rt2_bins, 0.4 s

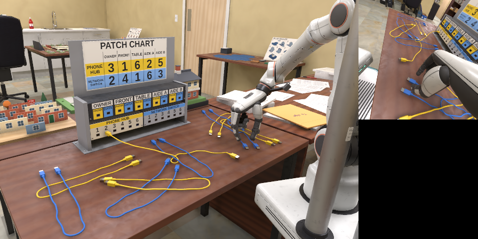R 418 103 48, -19 1 -98, 11 99 -1, 20, tips 22 37 177, 22 96 178, 9 61 105, -14 57 94, -30 56 85. Base. Camera -505 655 508, 90 -26 -36, -27 -96 2

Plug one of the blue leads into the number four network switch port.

0 127 132 122 128 128 123 221 128 129 128 128 127 128 128 129 127 128 128 128 128 128 128 128 128 128
